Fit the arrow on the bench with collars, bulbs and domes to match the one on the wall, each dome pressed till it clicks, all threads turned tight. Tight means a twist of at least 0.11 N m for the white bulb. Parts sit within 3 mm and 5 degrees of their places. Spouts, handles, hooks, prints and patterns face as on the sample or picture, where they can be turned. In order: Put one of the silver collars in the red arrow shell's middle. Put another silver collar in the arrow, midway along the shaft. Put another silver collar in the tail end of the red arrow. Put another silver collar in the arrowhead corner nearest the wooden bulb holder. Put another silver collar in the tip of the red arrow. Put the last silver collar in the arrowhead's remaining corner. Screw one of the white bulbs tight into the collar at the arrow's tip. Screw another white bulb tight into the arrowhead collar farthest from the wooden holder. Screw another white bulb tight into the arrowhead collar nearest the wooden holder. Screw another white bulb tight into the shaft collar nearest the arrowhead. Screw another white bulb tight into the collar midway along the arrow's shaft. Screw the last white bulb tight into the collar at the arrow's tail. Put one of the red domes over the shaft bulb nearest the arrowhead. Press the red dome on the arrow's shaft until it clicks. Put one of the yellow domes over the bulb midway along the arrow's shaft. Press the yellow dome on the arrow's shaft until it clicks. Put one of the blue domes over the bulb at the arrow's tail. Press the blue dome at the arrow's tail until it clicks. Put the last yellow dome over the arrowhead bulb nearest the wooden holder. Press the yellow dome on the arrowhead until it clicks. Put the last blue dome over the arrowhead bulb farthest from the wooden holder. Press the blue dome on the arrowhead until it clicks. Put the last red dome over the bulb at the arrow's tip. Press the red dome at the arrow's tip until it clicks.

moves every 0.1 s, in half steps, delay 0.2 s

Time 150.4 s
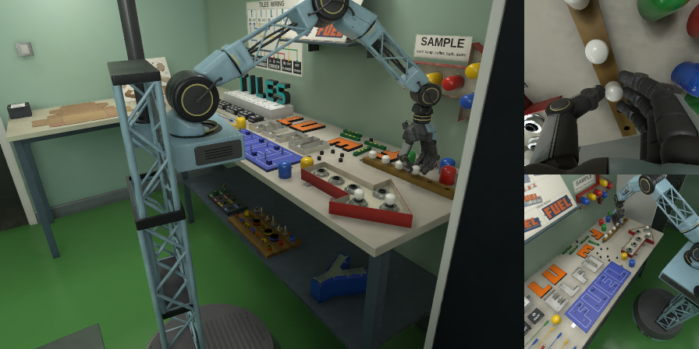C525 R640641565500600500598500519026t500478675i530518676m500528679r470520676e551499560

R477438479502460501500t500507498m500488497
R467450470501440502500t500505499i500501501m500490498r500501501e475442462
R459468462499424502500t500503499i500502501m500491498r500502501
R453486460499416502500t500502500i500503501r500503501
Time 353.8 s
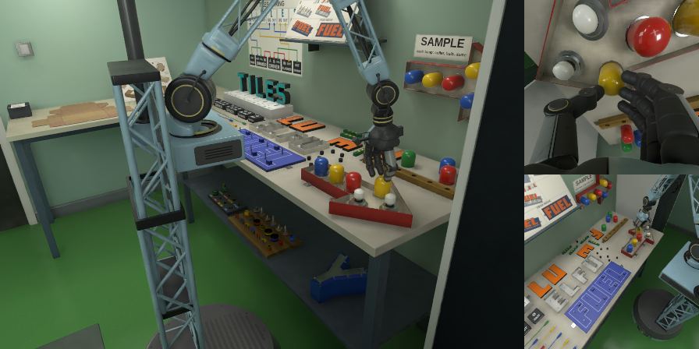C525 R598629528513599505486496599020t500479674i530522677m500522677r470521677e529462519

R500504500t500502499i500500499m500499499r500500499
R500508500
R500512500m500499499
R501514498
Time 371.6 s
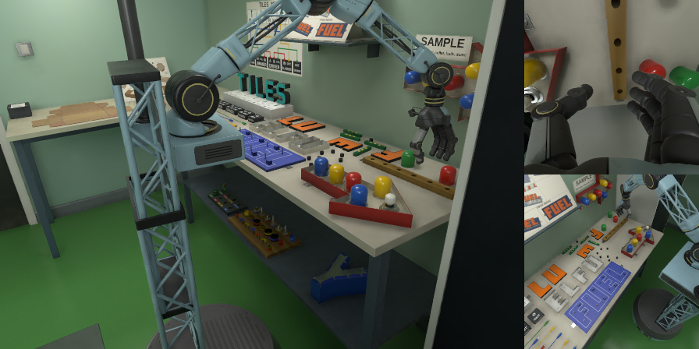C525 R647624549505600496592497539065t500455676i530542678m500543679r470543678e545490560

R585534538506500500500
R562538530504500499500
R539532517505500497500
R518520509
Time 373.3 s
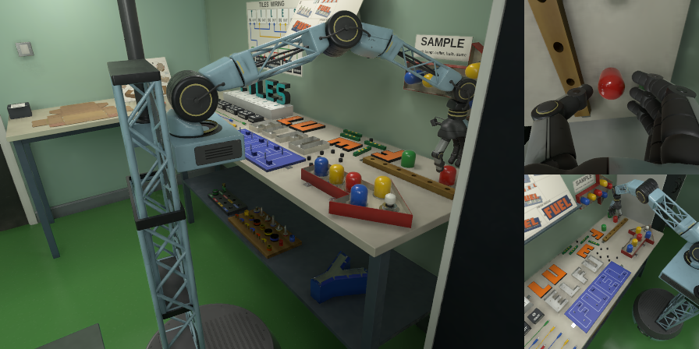C525 R669639560503600501592497539065t500455676i530542678m500543679r470543678e562522556

R500510500
hold
hold
R500500500
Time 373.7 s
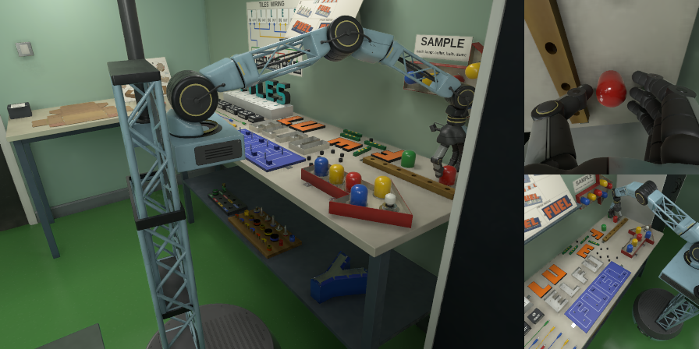C525 R669644560503600501592497539065t500455676i530542678m500543679r470543678e563525556

Rt500502500i500498500m500498500r500498500
Rt500505500i500495500m500494500r500495500
Rt500505500i500495500
Rt500505500i500494500m500494500r500495500
Rt500506500i500494500m500494500r500495500
Rt500506500r500495500
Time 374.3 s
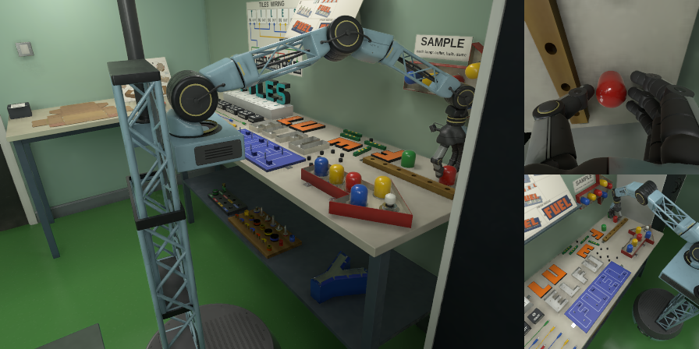C525 R669644560503600501592496539058t500458676i530539678m500539679r470539678e563525556

Rt500505499i500497499m500497499r500497499
Rt500513496i500494498m500492497r500494498
R498498499t500520494i500491498m500487497r500491498
R497490497t500516495i500493498m500488497r500494498
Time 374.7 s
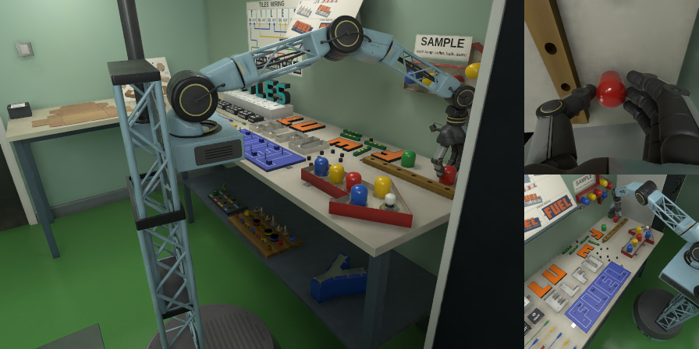C525 R669644560503600501592496539051t500462676i530533678m500536679r470534678e563525556

R491478493t500514497i500495499m500484497r500495499
R478456482t500508498i500499500m500486497r500499500
R460438470t500506499i500501501m500487498r500500501
R447428460t500503500i500503501m500489498r500502501
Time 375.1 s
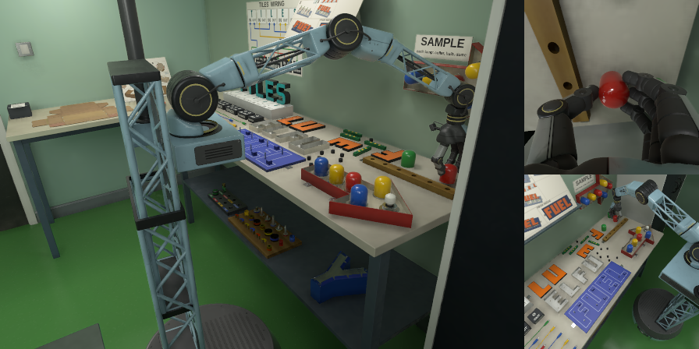C525 R668641559503600501592496539048t500468675i530525676m500539679r470527676e561519556

R438428454t500502500i500504501r500503501
R433434449t500501500m500491499r500503501
R428442445t500501500i500503501r500503501e453410489
R423456440t500501500e454420487
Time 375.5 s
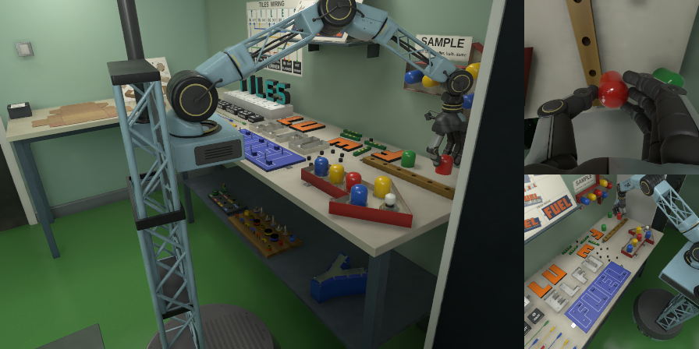C525 R659628552504600502592496539049t500466675i530527677m500538679r470529677e555503554

R419472438m500493499
R418488436
R418496436
R418500436
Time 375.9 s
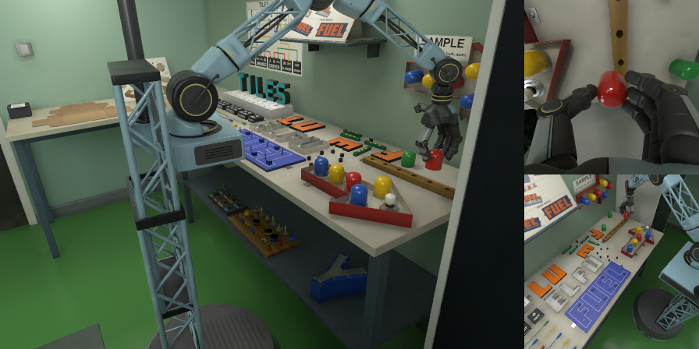C525 R643619540504600502592495539050t500463676i530530678m500536679r470531678e545485551

R418498436t500504499m500493499
R418498436e468458473
R418500436e468460473
R417500438e469462469
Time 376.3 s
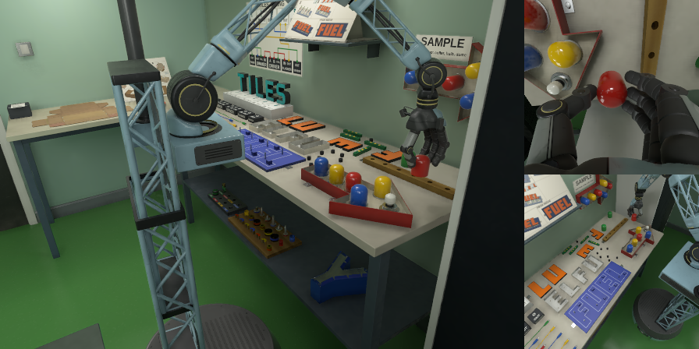C525 R623618524504600502592496539050t500463676i530530678m500536679r470531678e536471542

R419498438e470464467
R425500442
R435502449
R452504462
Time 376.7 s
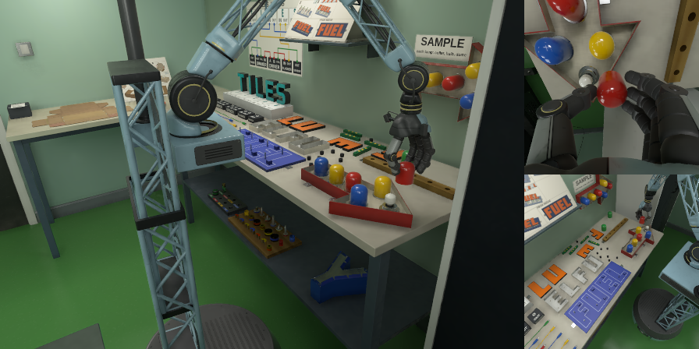C525 R606618511504600502592496539050t500463676i530530678m500536679r470531678e529463535

R471506478
R486508490
R496508499
R500506500
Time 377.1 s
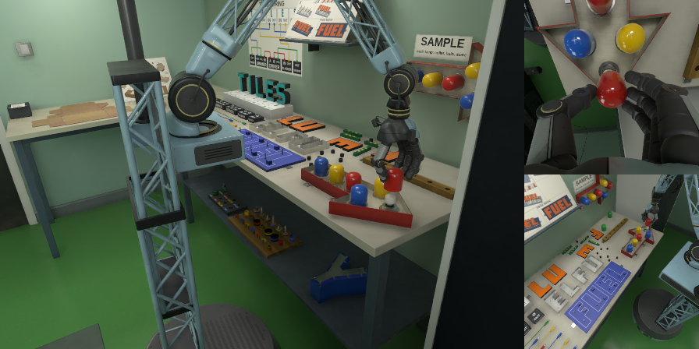C525 R597619504504600502592496539050t500463676i530530678m500536679r470531678e527461531

R502504501
hold
hold
hold
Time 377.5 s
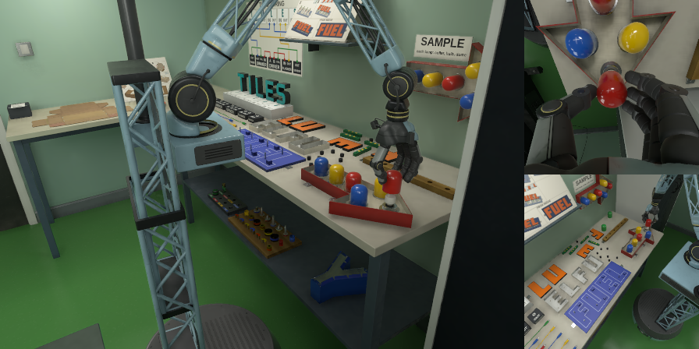C525 R597620504503600501592496539050t500463676i530530678m500536679r470531678e528461531

R498522499
R498544501
R498552499
R500544500
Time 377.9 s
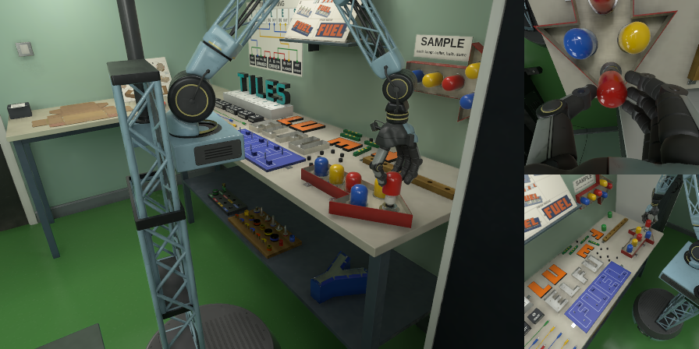C525 R597623504503600501592496539050t500463676i530530678m500536679r470531678e529462531

R500534500
R500526500
R501516498
R501510498
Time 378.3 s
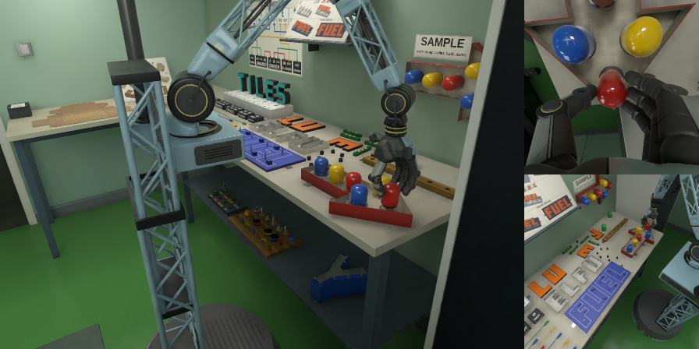C525 R597632504503600501592497539050t500463676i530530678m500536679r470531678e535467529

R501510498
R498512499
R498514501
R499516502t500507499i500499500m500493499r500499500
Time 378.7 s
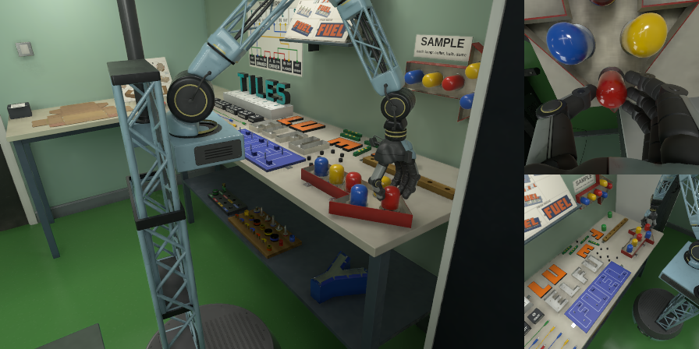C525 R597634504503600501592496539049t500463676i530530678m500535678r470531678e536469528

R501514502t500509499
Rt500510498i500498499m500491498r500498499
Rt500508498m500492498
Rt500505499i500500499m500493499r500500499
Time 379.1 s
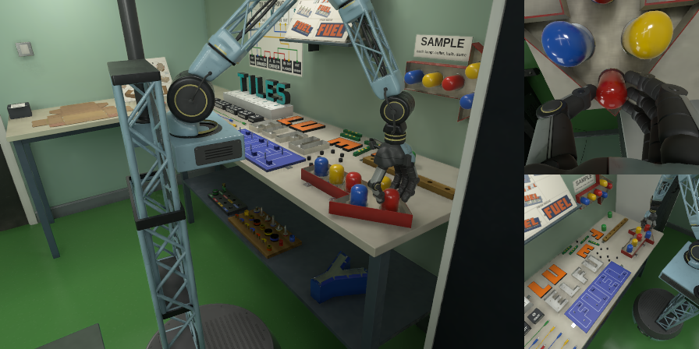C525 R597637504503600501592497539049t500464676i530529678m500536679r470530678e538470528

Rt500503499i500501500m500494499r500501500
Rt500501500m500498500
Rt500499500m500499500
Rm500501500
Rt500499500i500501500r500501500
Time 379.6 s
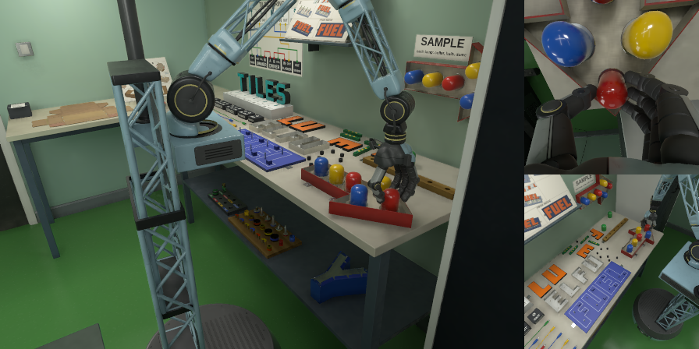C525 R597637504503600501592497539051t500463676i530529677m500537679r470530677e538470528

Rt500499500i500502500m500501499r500502500
Rt500497500i500504500m500503499r500504500
Rt500496500m500503500
Rt500497500i500504500m500502500r500504500
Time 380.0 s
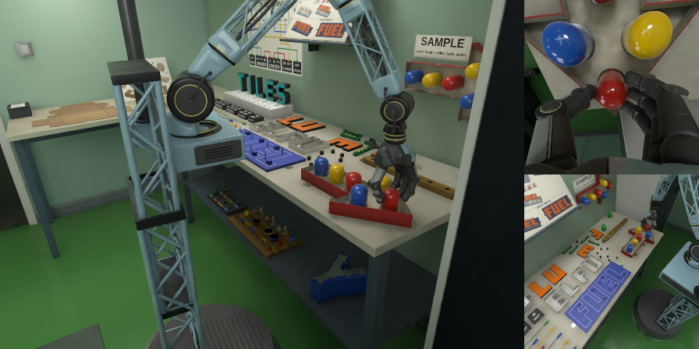C525 R597637504503600501592496539054t500461676i530531677m500538678r470532677e538470528

Rt500499500i500505501m500499500r500504501
R500498500t500501500
R500486500t500501500i500503501m500498500
R500472500i500502500
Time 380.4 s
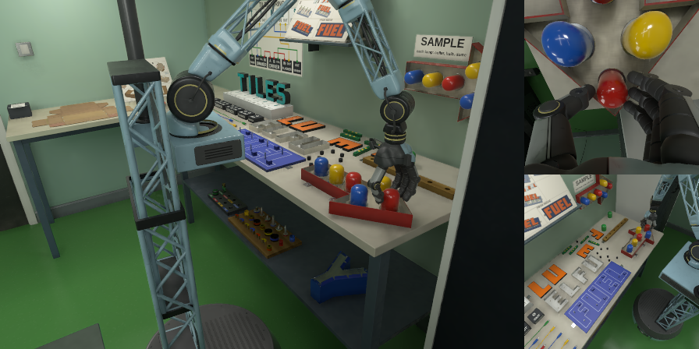C525 R597637504503600501592496539057t500459676i530535678m500540678r470536678e538470528

R500464500r500501500
R500466500e482482514
R500480500
hold
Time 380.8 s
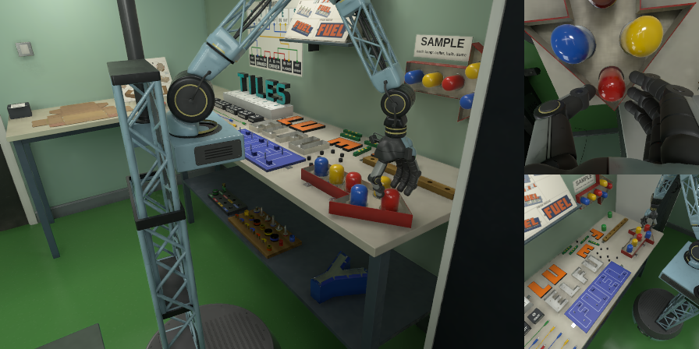C525 R597630504504600501592496539055t500460676i530538678m500538678r470537678e534467529

hold
hold
R500496500t500502500i500499500m500498500r500498500
Rt500505500i500495500m500494500r500495500
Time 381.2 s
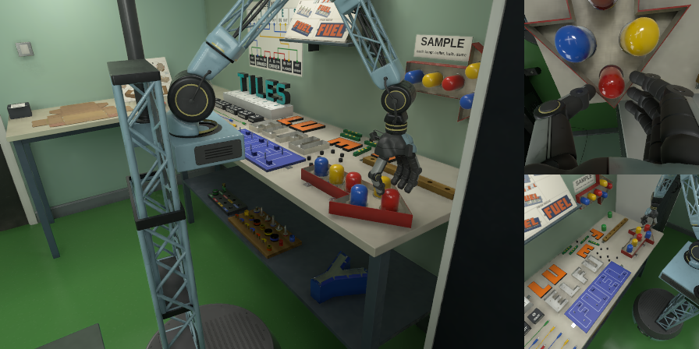C525 R597629504503600501592496539055t500460676i530538678m500538678r470538678e533466530

R500496500t500508500i500492500m500491500r500491500
Rt500511500i500489500m500489500r500489500
Rt500512500i500488500m500488500r500488500
Rt500512500i500489500m500493500r500489500
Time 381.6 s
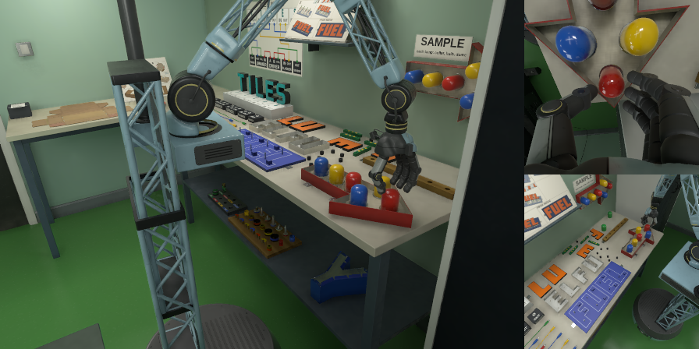C525 R597629504503600501592496539044t500465676i530532678m500532678r470532678e533466530

Rt500505500i500495500m500494500r500495500
Rt500505500i500496500m500496500r500496500
R500502500t500506498i500497499m500495499r500497499
Rt500501500i500499500m500498500r500499500
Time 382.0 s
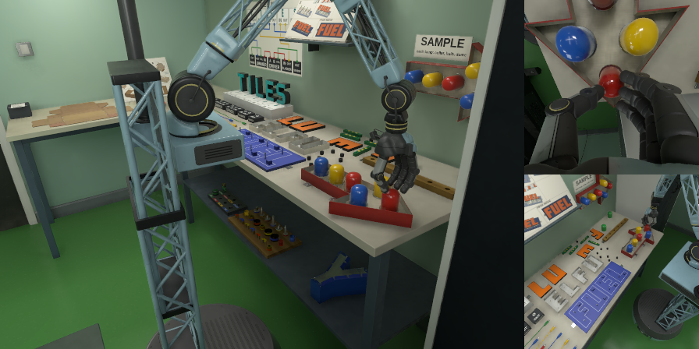C525 R597629504503600501592496539022t500476676i530521678m500522679r470521678e533466530

R500504500t500503499i500499500m500497499r500498499
R498506499t500503499i500499500m500497499
R498512499
R498516499r500499500
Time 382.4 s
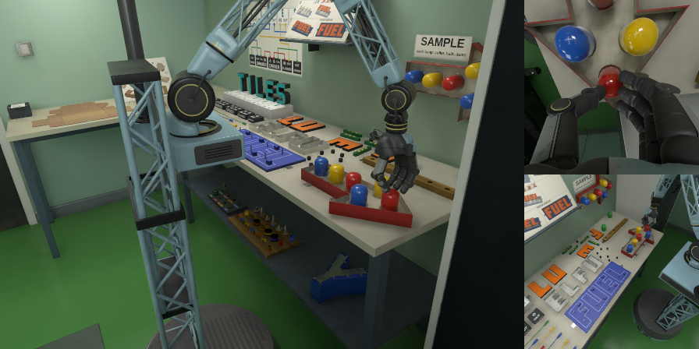C525 R597629504504600501592496539018t500479675i530520678m500521678r470519677e533466530

R498520499
R498526499
R498532499
R500536500
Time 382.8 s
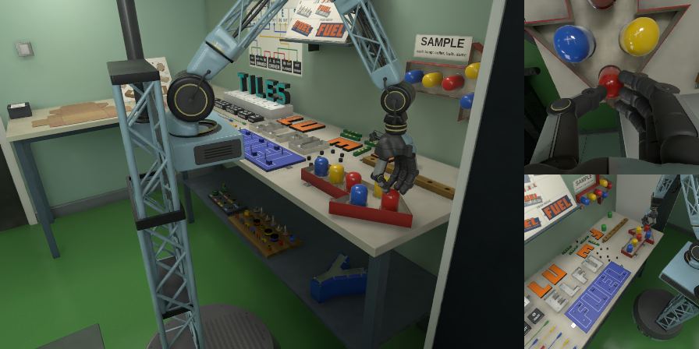C525 R597630504504600501592496539020t500480674i530519678m500523678r470518677e534466530

hold
hold
R500524500t500499501i500502500m500496500r500502500
R498514499t500490502i500510501m500505501r500511501
R498504499t500479503i500520501m500515501r500521501
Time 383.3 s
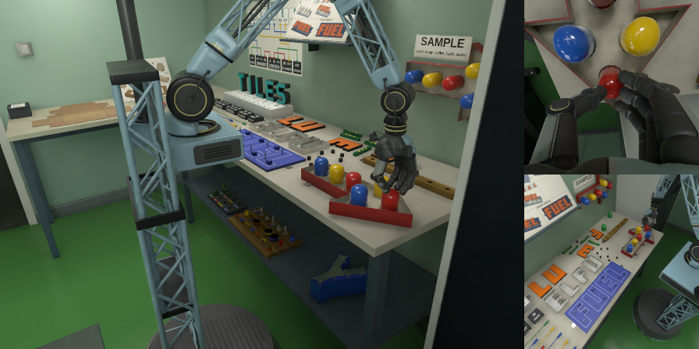C525 R597630504504600501592496539021t500480674i530519678m500524677r470518677e534467530

R498492499t500476502i500521500m500516500r500522500
R498480499t500475502m500517500r500516500
R500468500t500488500m500509500
R500450500t500495500m500504500
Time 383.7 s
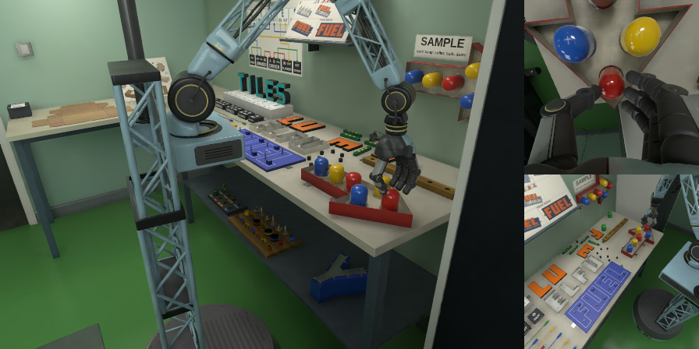C525 R597630504503600501592497539045t500466676i530535679m500534678r470535678e533466530

R502432501
R500420500
R498424499
R500444500e466476511
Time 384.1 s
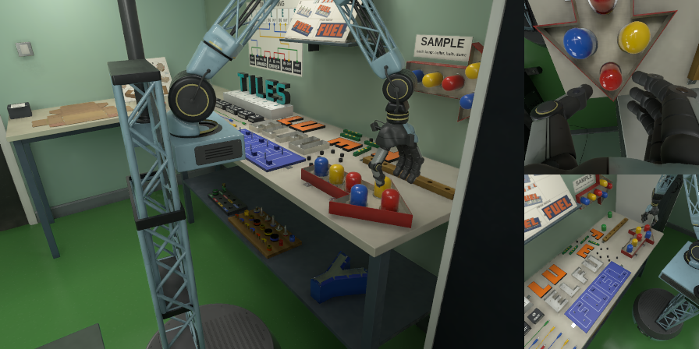C525 R597620504504600501592496539065t500454676i530542678m500543678r470543678e527461531

R500466500
R502484501
hold
hold
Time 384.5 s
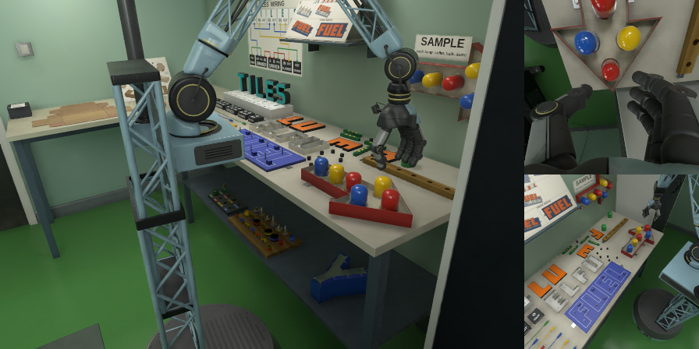C525 R597607504504600501592496539065t500454676i530543678m500543678r470543678e519455532

hold
hold
hold
hold
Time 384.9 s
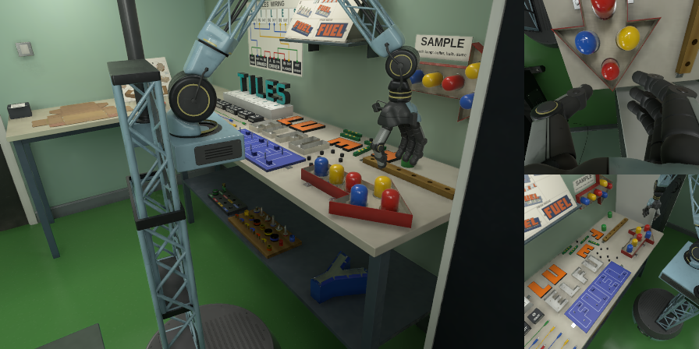C525 R597606504503600501592496539065t500454676i530543678m500543678r470543678e519455532

hold
hold
hold
hold
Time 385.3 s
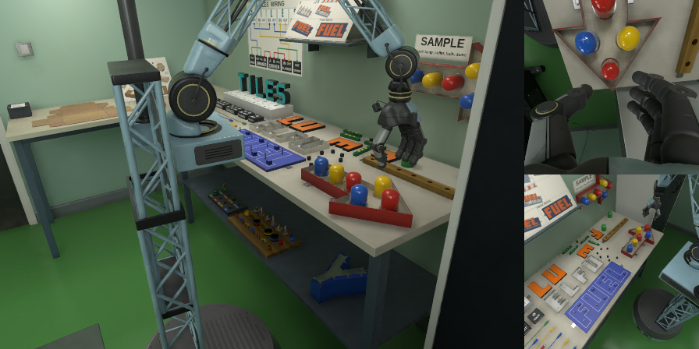C525 R597607504503600501592496539065t500454676i530543678m500543678r470543678e519455532

hold
hold
hold
hold
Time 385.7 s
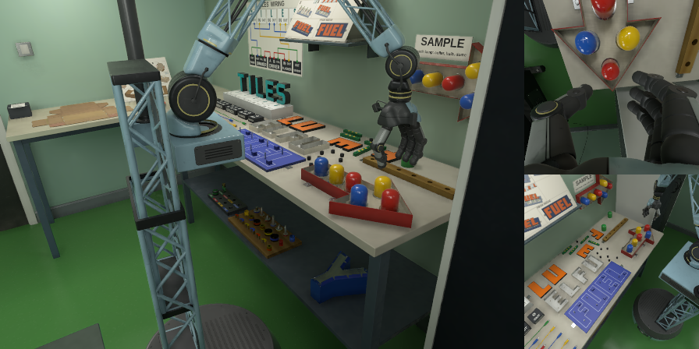C525 R597607504503600501592496539065t500454676i530543678m500543678r470543678e519455532

done
